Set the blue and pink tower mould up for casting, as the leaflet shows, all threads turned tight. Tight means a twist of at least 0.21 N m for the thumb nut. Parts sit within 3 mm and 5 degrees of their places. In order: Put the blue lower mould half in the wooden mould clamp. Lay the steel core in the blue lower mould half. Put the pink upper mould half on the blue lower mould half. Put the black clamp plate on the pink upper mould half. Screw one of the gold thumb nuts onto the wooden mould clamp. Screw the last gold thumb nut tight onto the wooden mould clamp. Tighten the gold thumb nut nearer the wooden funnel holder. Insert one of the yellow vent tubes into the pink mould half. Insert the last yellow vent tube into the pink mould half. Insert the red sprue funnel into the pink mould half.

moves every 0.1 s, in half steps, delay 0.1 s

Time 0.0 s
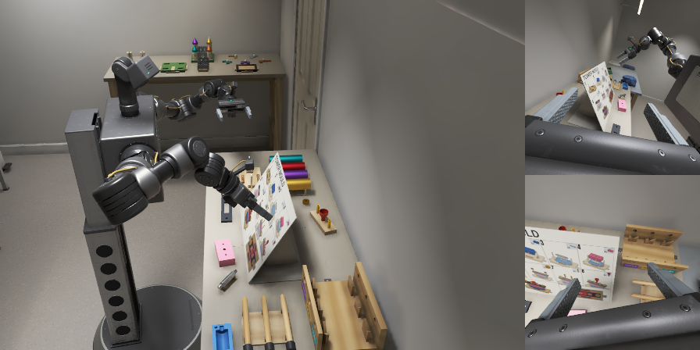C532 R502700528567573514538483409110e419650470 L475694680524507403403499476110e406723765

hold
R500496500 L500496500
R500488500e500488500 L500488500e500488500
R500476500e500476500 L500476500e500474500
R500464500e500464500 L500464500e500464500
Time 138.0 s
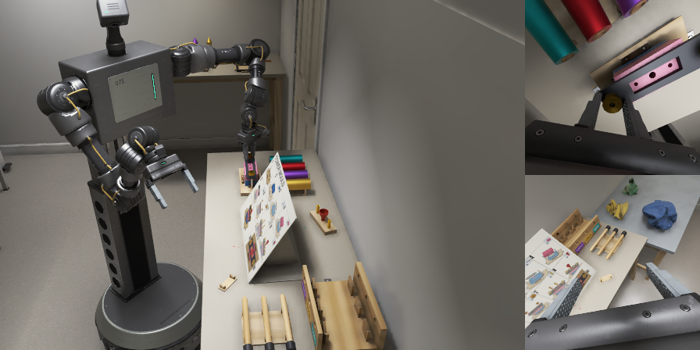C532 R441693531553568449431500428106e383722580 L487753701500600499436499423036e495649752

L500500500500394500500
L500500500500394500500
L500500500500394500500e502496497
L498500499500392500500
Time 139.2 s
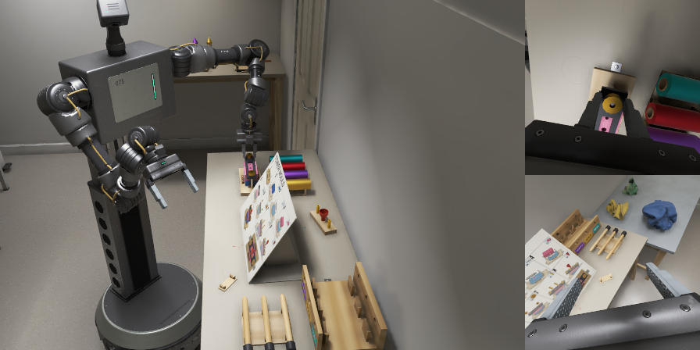C532 R441693531553568449431500428106e383722580 L487753701500600499599500517036e494650753

hold
L500500500500500500464
hold
hold
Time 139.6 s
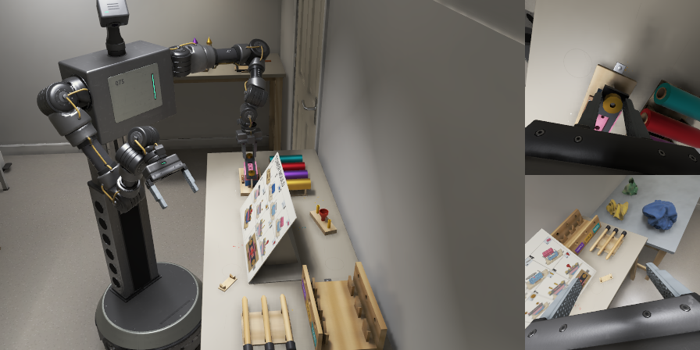C532 R441693531553568449431500428106e383722580 L487752701500600499596500528036e494649753

hold
hold
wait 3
L500500500500546500500
L500500500500592500500
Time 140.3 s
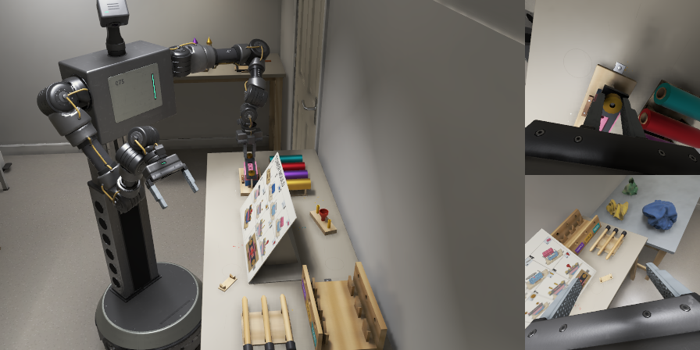C532 R441693531553568449431500428106e383722580 L487752701500600499596500527027e494649753

L498500499500612500500
L498500499500614500500
L498500499500614500500
L498500499500612500500e502498497
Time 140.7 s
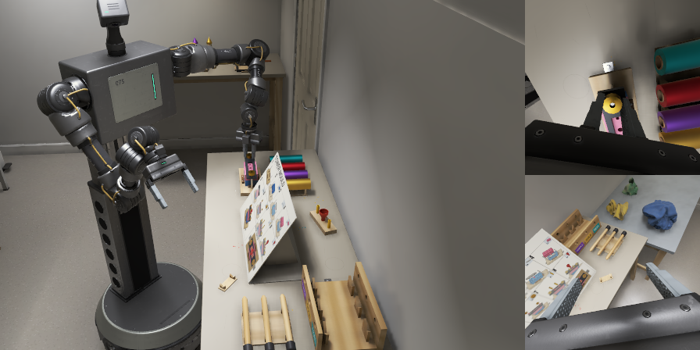C532 R441693531553568449431500428106e383722580 L487753701500600499589500455027e494650753

L498500499500614500500
L498500499500614500500
L498500499500612500500
L498500499498612499500e501496498
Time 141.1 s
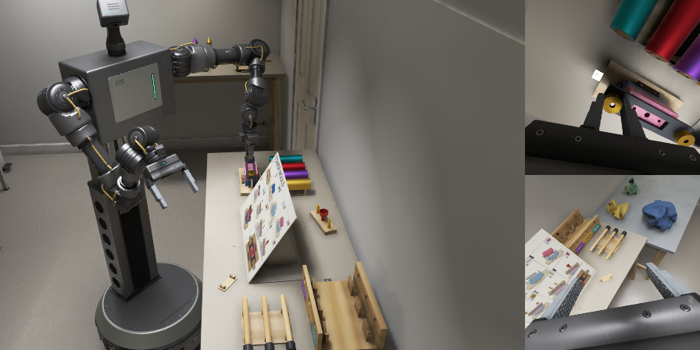C532 R441693531553568449431500428106e383722580 L487753701499600499526500404027e494650753

L497500500498614499500
L497500500498614499500
L497500500498614499500
L499500502498614499500
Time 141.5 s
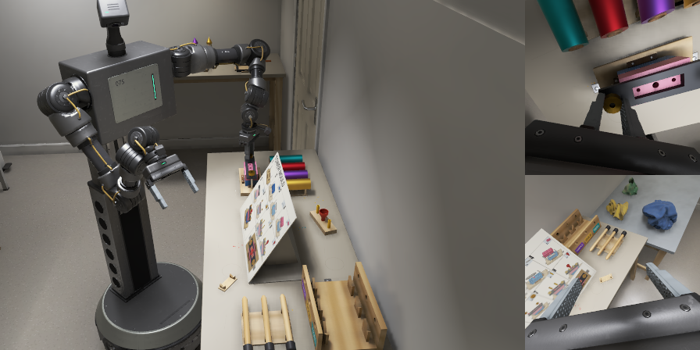C532 R441693531553568449431500428106e383722580 L487753701499600500447499415027e495649752

L499500502500614500500
L499500502500614500500e503494500
L499500502500612500500
L499500502500612500500
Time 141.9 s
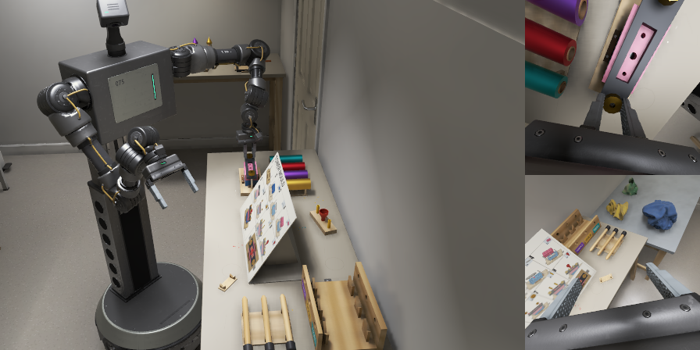C532 R441693531553568449431500428106e383722580 L487753701500600500401500483027e495649752

L499500502500614500500
L499500502500608500500
L500500500500570500500
L500500500500528500500
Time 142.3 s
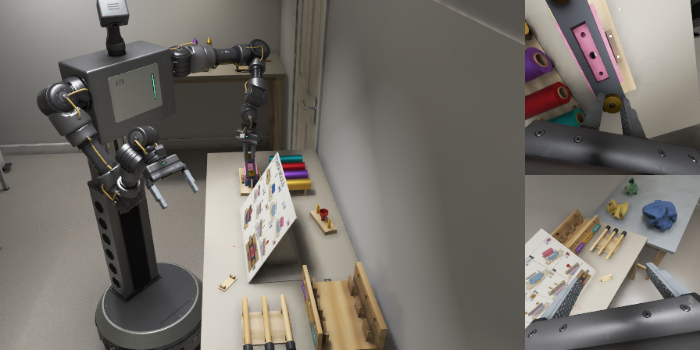C532 R441693531553568449431500428106e383722580 L487753701500600500419500559027e495650752

hold
hold
L500500500500532500500
L500500500500554500500e504494495
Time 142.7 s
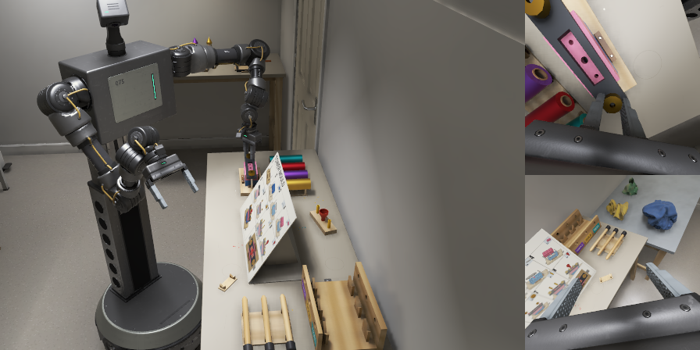C532 R441693531553568449431500428106e383722580 L487753701500600500426500567027e495650752

L500500500500542500500
hold
hold
hold
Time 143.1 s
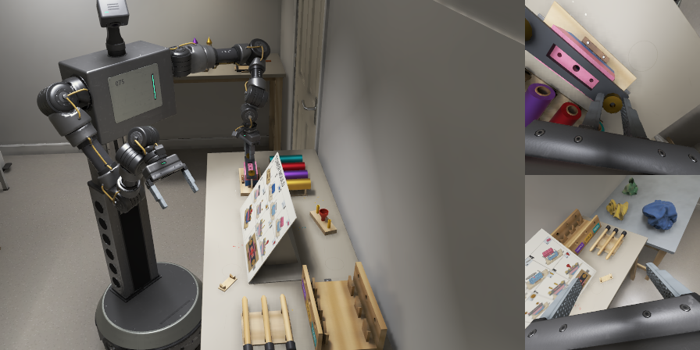C532 R441693531553568449431500428106e383722580 L487753701500600500445500583029e495649752

L498500499500502500511
hold
hold
hold
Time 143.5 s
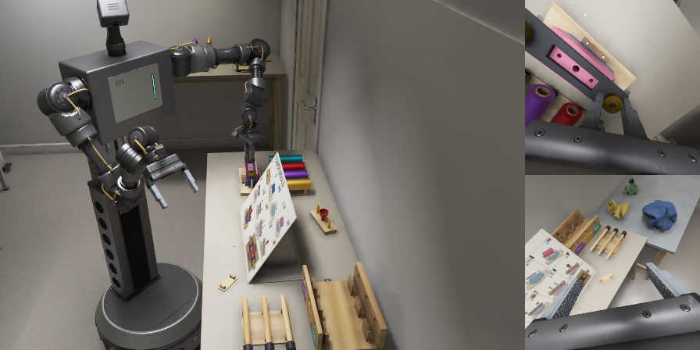C532 R441693531553568449431500428106e383722580 L487753701500600500446500584037e495649752

hold
hold
L499498502500476500500
L499496502500434500500
L500496500500404500500
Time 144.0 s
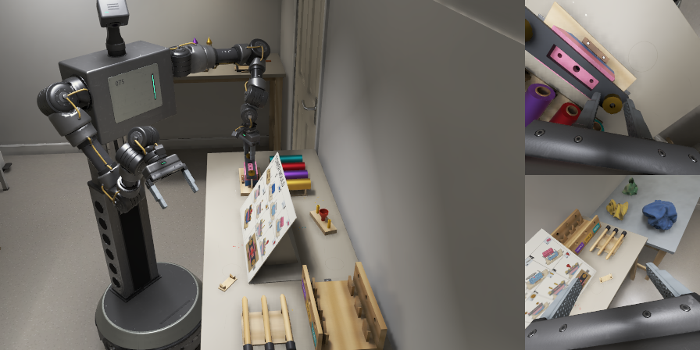C532 R441693531553568449431500428106e383722580 L487753701500600500441500580040e495649752

L501496498500392500500
L500496500500392500500
L500496500500392500500
L500496500500392500500e502494501
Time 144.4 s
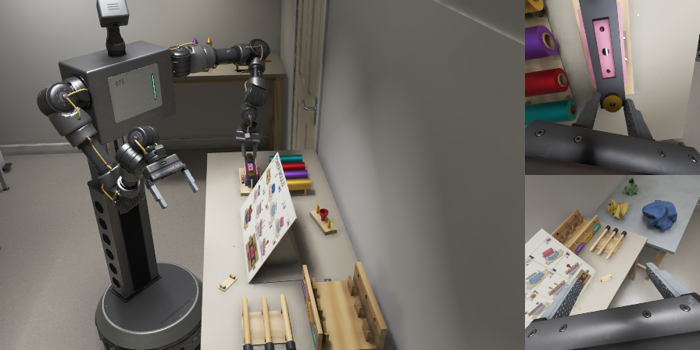C532 R441693531553568449431500428106e383722580 L487752701500600500402500518040e494649753

L500496500500392500500
L498496499500392500500
L498496499502390501500
L500496500500390500500
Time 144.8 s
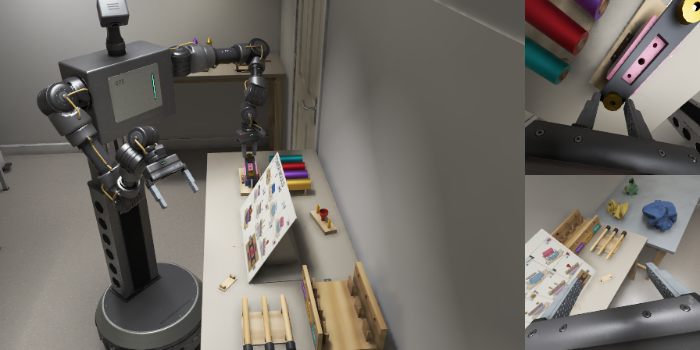C532 R441693531553568449431500428106e383722580 L487751701500600499413500452040e494649753

L500498500500392500500
L500496500500392500500e502494501
L500496500500392500500
L500496500500390500500
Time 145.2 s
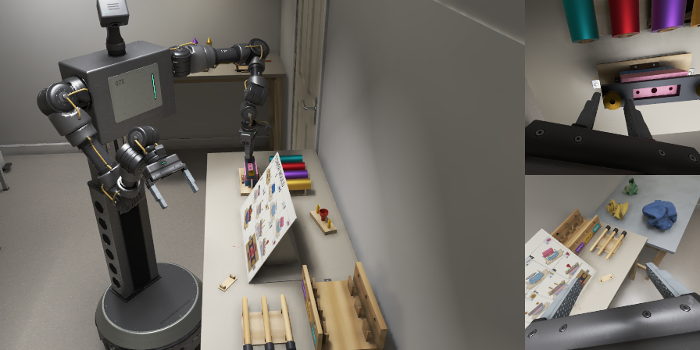C532 R441693531553568449431500428106e383722580 L487750701500600500483500401040e494649753

L500496500500390500500
L500496500500392500500
L500496500500392500500
L497498500500414500500e503494500
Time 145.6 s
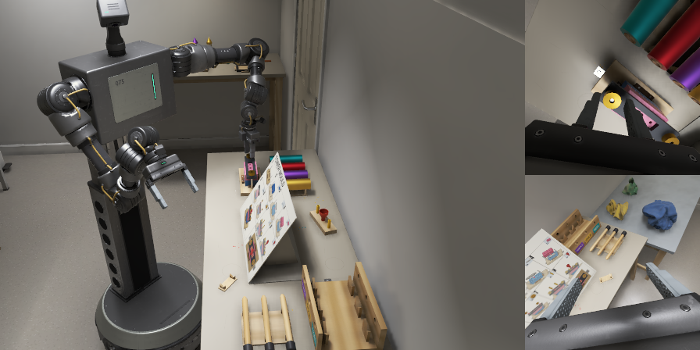C532 R441693531553568449431500428106e383722580 L487750701500600499559499419040e494649754

L498498499500458500500
hold
L500500500
hold
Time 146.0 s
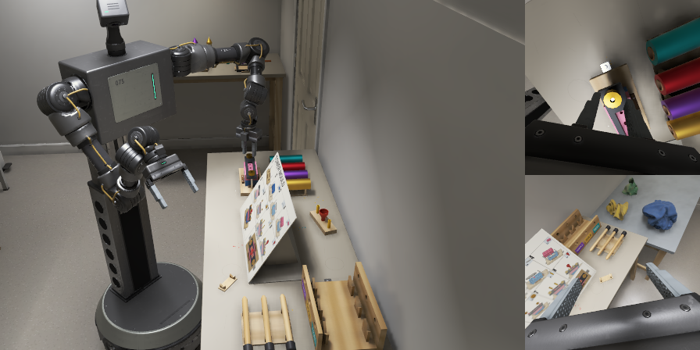C532 R441693531553568449431500428106e383722580 L487749701500600499585499448040e494648753

L499494494500498500500
L502480481500492500500
L503472454500484500500
L506474423500474500500
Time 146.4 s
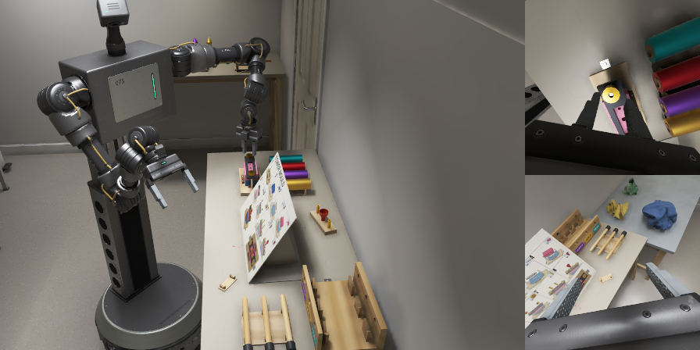C532 R441693531553568449431500428106e383722580 L487747698500600499587499452040e495648752

L509478402500468500500
L508480394502464501500
L508488397500464500500
L507500401500464500500e535500389
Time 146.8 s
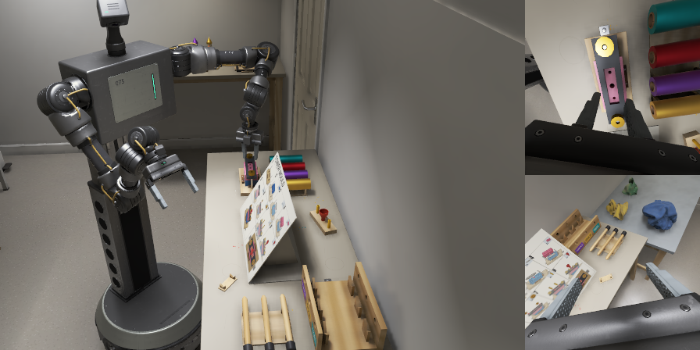C532 R441693531553568449431500428106e383722580 L489742678500600500596500473040e505647733

L506514423500472500500e523506411
L503526454500484500500e511514448
L501528480500492500500
L499516494
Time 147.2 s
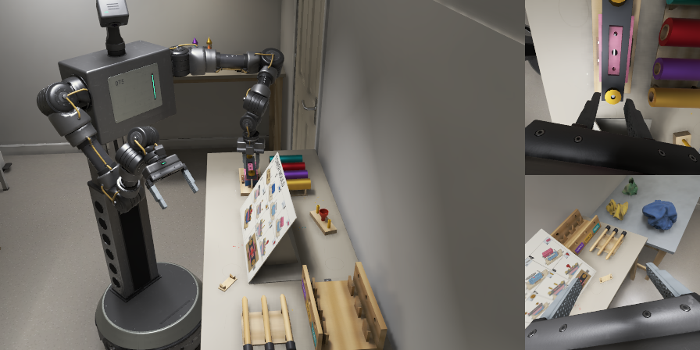C532 R441693530553568449431500428106e383722580 L490746664500600500600500490040e510648714

hold
hold
hold
L500510500
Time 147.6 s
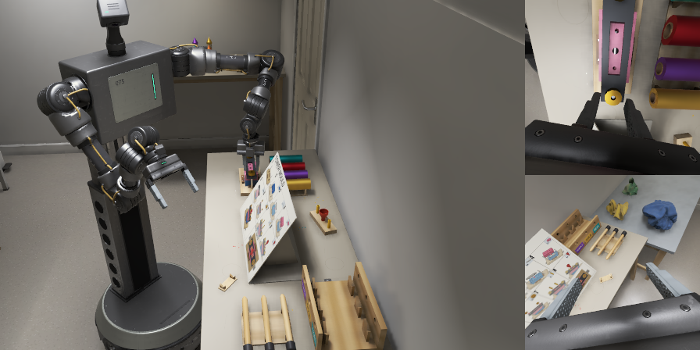C532 R441693531553568449431500428106e383722580 L490747664500600500600500491040e510650713

L502522501
L502526504
L502522501
L500514500
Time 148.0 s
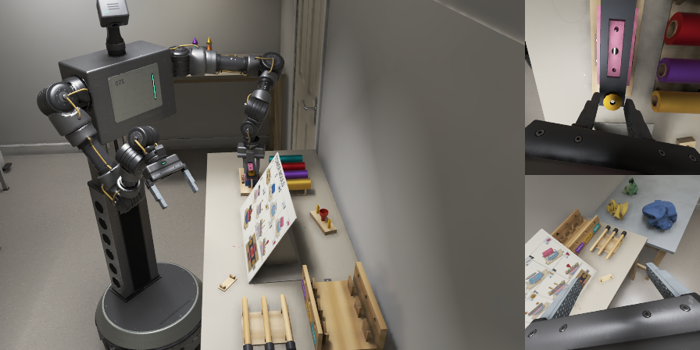C532 R441693531553568449431500428106e383722580 L490751664500600500600500491040e510652713

hold
hold
L500498500497498500460
hold
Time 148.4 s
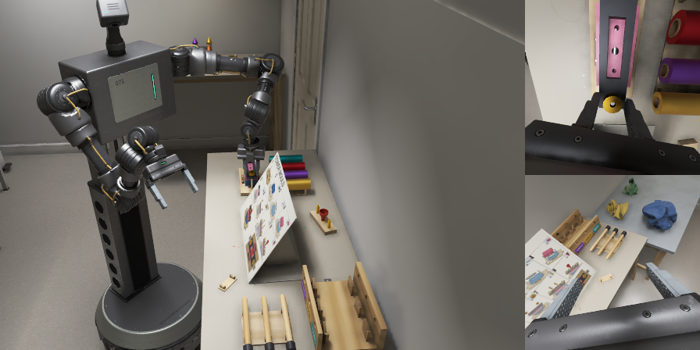C532 R441693531553568449431500428106e383722580 L490752664500600500600500491040e510653713

L499500502500500500500
hold
hold
hold
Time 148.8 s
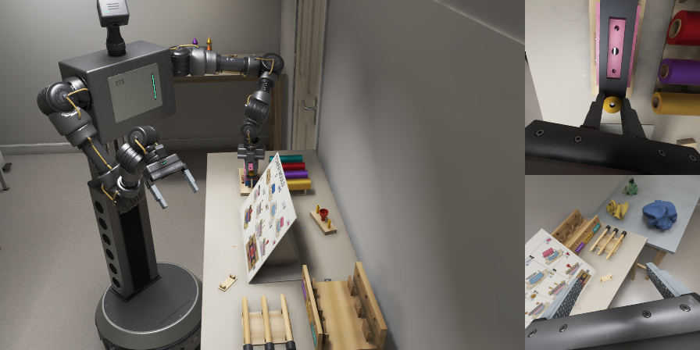C532 R441693531553568449431500428106e383722580 L490752664500600499600500491027e510653714

hold
hold
L500500500500544500500
L498500499500590500500
L498500499500608500500e502490491
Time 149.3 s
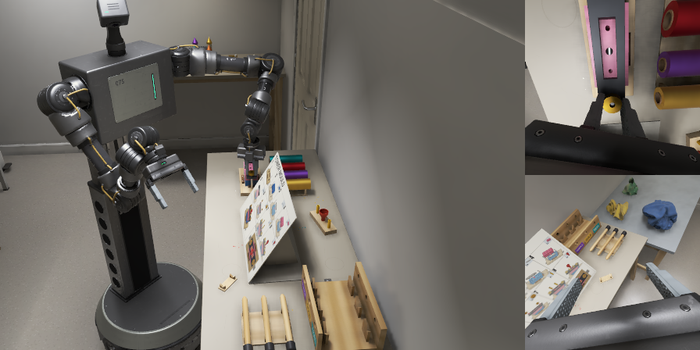C532 R441693531553568449431500428106e383722580 L490752664500600499596500471027e510653714

L498500499500610500500
L498500499500610500500
L497500500500610500500
L497500500500610500500e502490491
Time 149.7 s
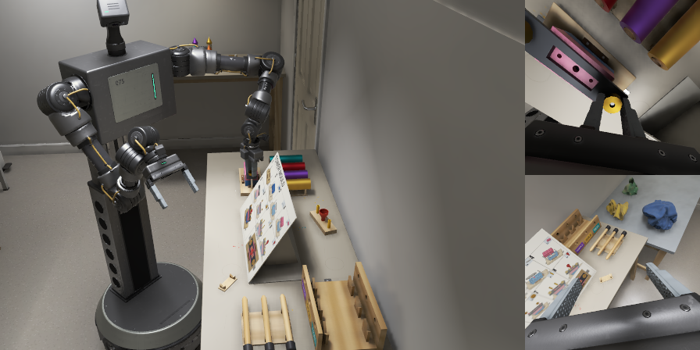C532 R441693531553568449431500428106e383722580 L490752664500600499554500416027e510652713

L497500500500610500500
L497500500500610500500
L497500500500610500500
L499500502500610500500
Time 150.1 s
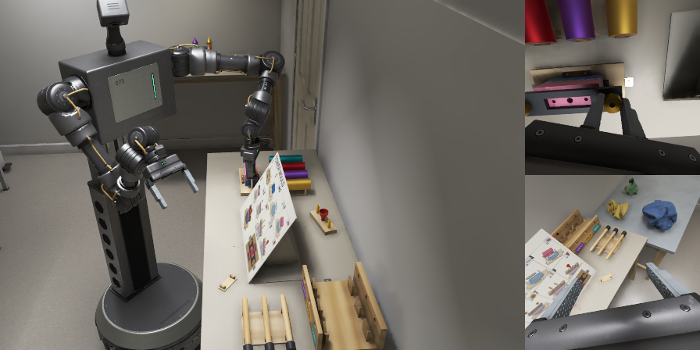C532 R441693531553568449431500428106e383722580 L490752664499600500468499405027e511650712

L499500502500610500500e502490491
L499500502500610500500
L499500502500612500500
L499500502500610500500
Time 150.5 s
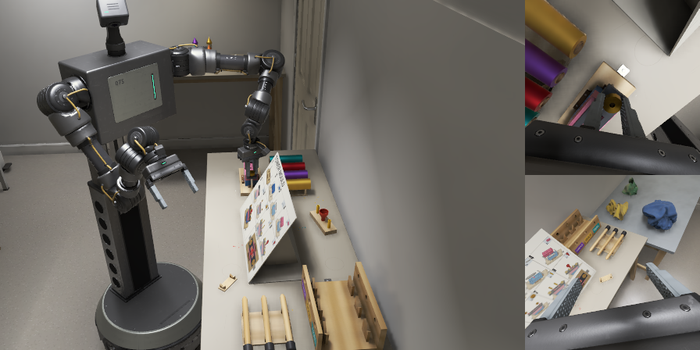C532 R441693531553568449431500428106e383722580 L490752664500600500410500457027e511649710

L499500502500610500500
L500500503500612500500e500490490
L500500503500604500500
L500500500500568500500
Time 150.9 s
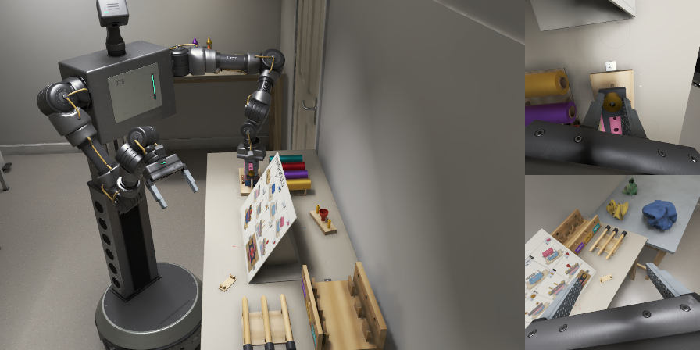C532 R441693531553568449431500428106e383722580 L490752664500600500406500534029e511648709

hold
L498500499500508500500
hold
hold
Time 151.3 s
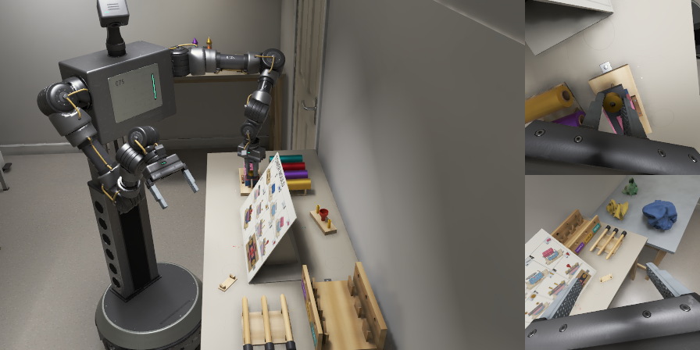C532 R441693531553568449431500428106e383722580 L490752664500600500414500552029e511647709

L497500500500500500511
hold
hold
L500500500
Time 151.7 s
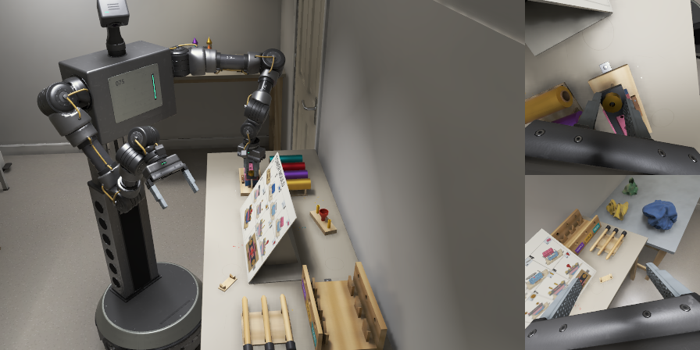C532 R441693531553568449431500428106e383722580 L490752664500600500415500552040e511647709

L500500500500492500500
L500498500500454500500
L500498500500412500500
L500496500500392500500e499502504
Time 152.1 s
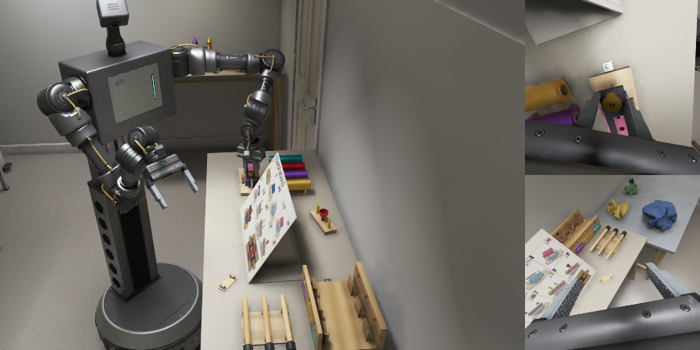C532 R441693531553568449431500428106e383722580 L490752664500600500405500532040e511648709

L500496500500388500500
L500496500500386500500
L500498500500394500500e499504504
L500498500500432500500
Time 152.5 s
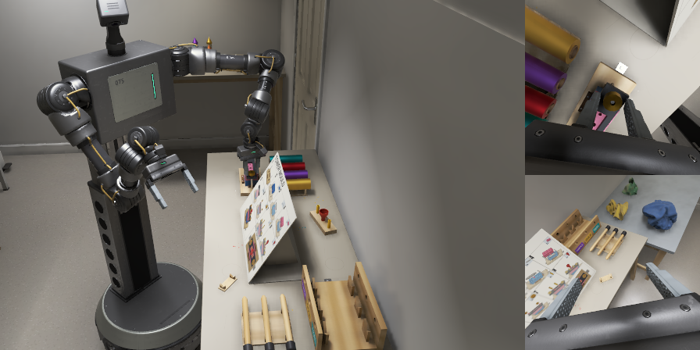C532 R441693531553568449431500428106e382721580 L490752664499600500412500452040e511649711

hold
hold
hold
L502480497498500499486
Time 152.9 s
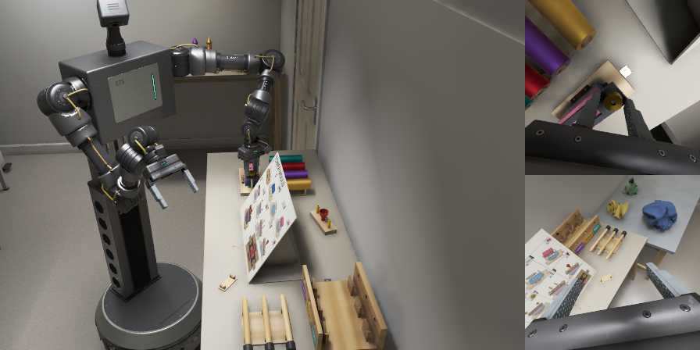C532 R441693531553568449431500428106e383722580 L490751664499600500424500436040e511649711

L512460494497502498500
L538450484488504490500
L567448474480508484500
L586448466473510479500
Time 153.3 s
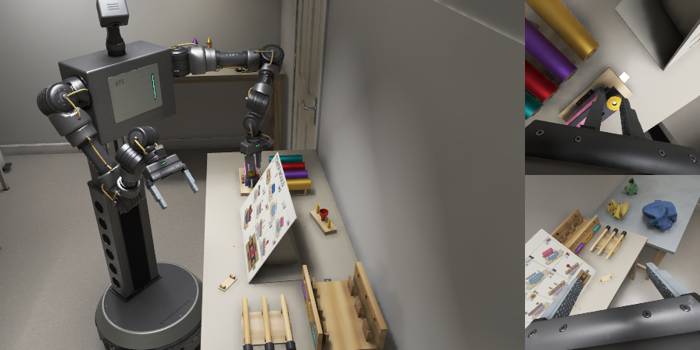C532 R441693531553568449431500428106e383722580 L494745662502600496423499437026e511645714

L593452464471510479500e485478560
L594462463471510479500e486490556
L592472461471510479500
L591490460468510479500
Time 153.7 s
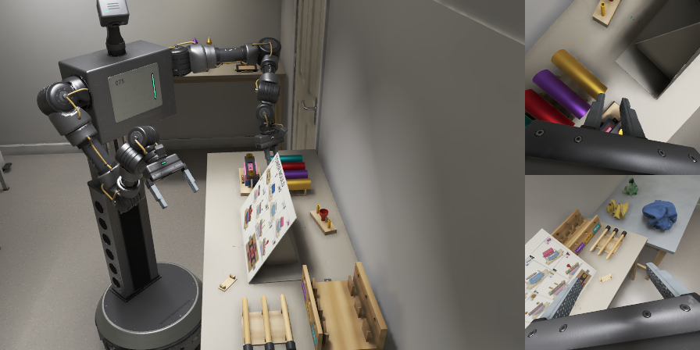C532 R441693531553568449431500428106e383722580 L513735655516596475418499443026e508641726

L591506460468510479500
L591522463468510479500
L591532460469510481500
L586544456471510482500
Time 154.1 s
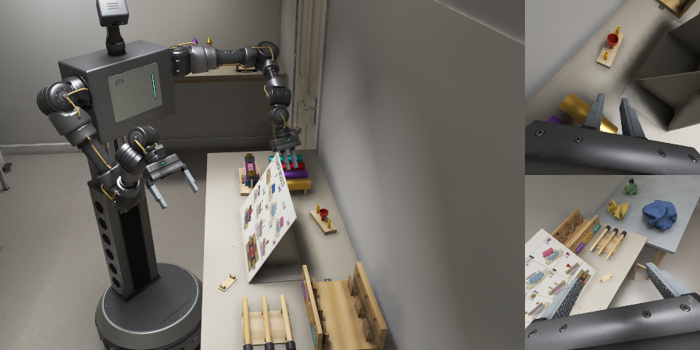C532 R441693531553568449431500428106e382722580 L535736645527583451413499450026e505647733

L577552452474508484500e508550461
L561560446483504489500
L542560444491502495500
L523550452
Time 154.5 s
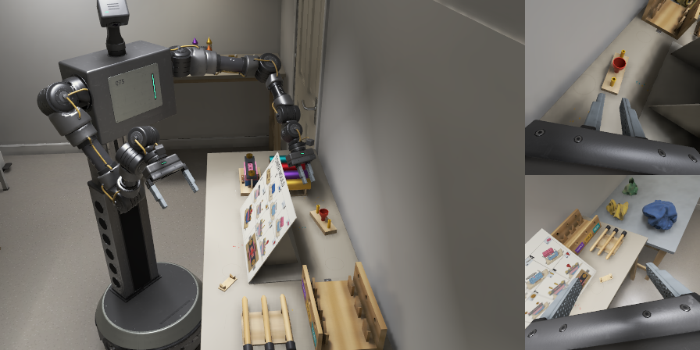C532 R441693531553568449431500428106e383722580 L550747635532572438411500454026e507657725

L512536466
L504520483
hold
hold
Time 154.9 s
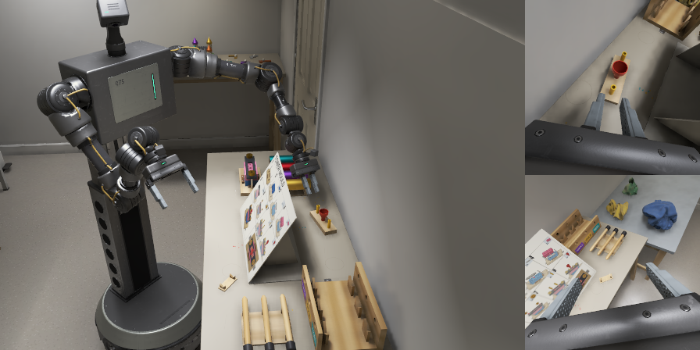C532 R441693531553568449431500428106e383722580 L553753629532571437411500454026e508663715

hold
hold
hold
L498502499
hold
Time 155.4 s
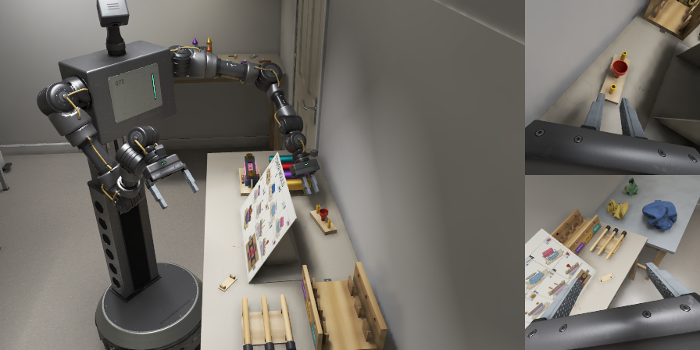C532 R441693531553568449431500428106e383722580 L553753629532571437411500454026e508663715

hold
hold
L505510491
L509522479
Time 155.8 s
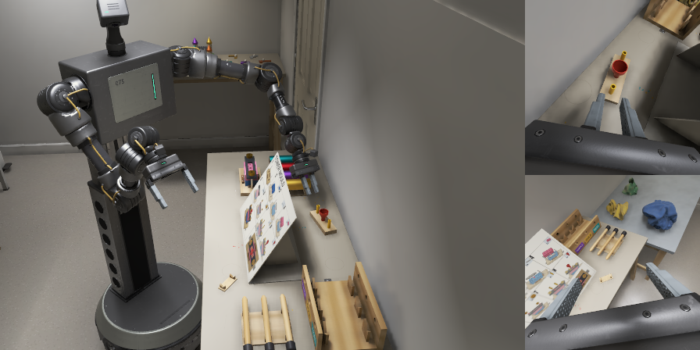C532 R441693531553568449431500428106e383722580 L553754629532571437411500454026e508664715

L511530473
L512532472
L514532473
L515530471
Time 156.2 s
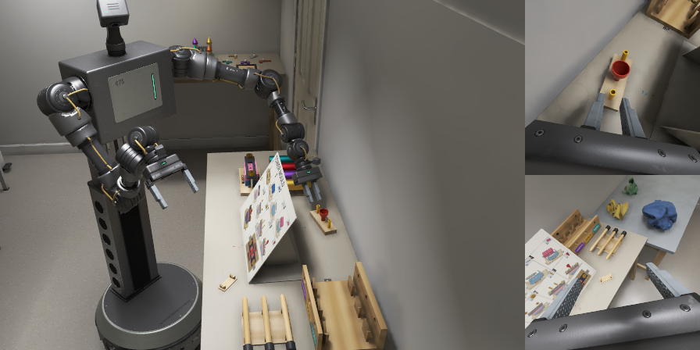C532 R441693531553568449431500428106e383722580 L556760623532571437411499454026e507669708

L513528474
L509522479
L504512488
hold
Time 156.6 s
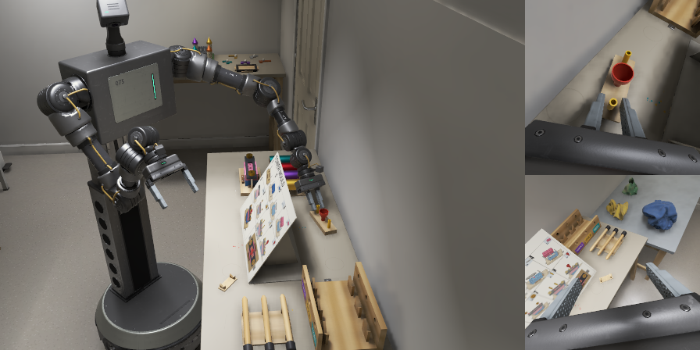C532 R441693531553568449431500428106e383722580 L558766618532571437411499454026e506674699

hold
L500498503498500499474
hold
L500500500
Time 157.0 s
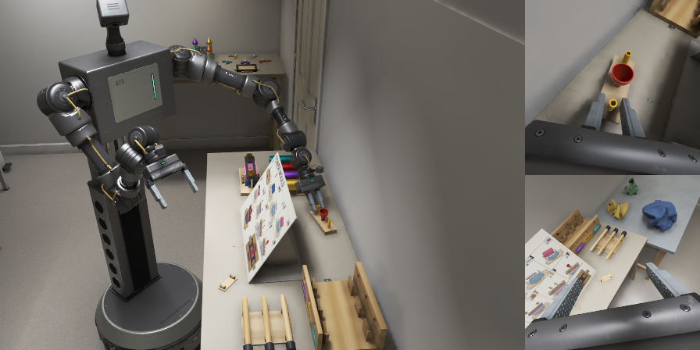C532 R441693531553568449431500428106e383722580 L558766618532571437411500454022e506675699

hold
hold
hold
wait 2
L500488500
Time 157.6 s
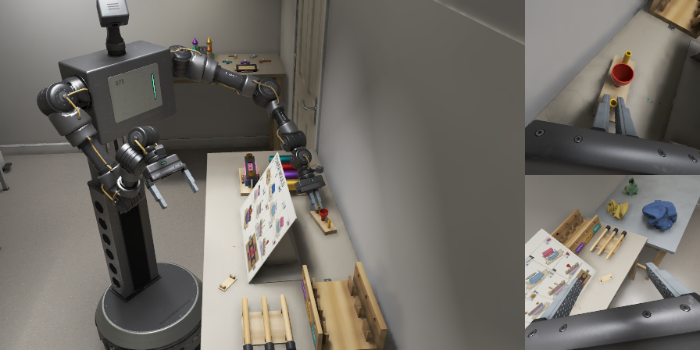C532 R441693531553568449431500428106e383722580 L558766618532571437411500454010e506675699

L500474500
L499454502
L491442508502502501500
L472438529500506500500
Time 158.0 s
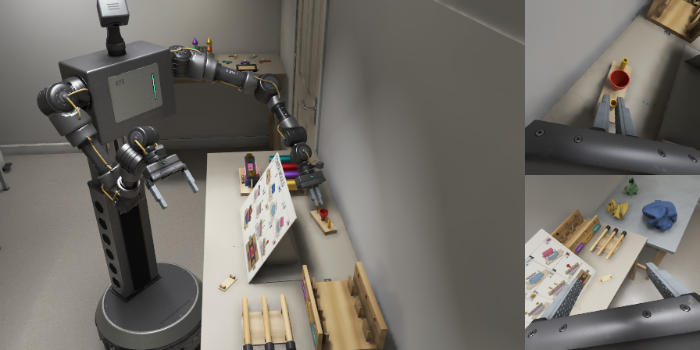C532 R441693531553568449431500428106e383722580 L558759618532571437411500454010e507671702

L450442550500510500500
L435452566500514500500e497450590
L428460571500516500500
L425470571499516502500
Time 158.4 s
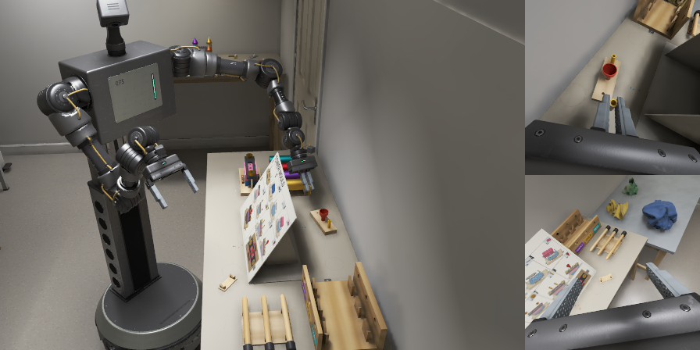C532 R441693531553568449431500428106e383722580 L547747629528571435408501461010e508660717

L425476571499514502500
L426480574500514500500
L426480574500516500500
L424482572499516502500
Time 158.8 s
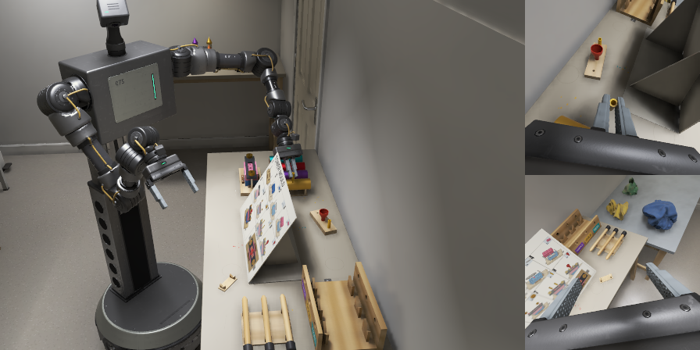C532 R441693531553568449431500428106e383722580 L532742645521571432404501471010e503654737

L423486574500516503500
L423488577502516501500
L424490575500516500500
L424492575500516500500
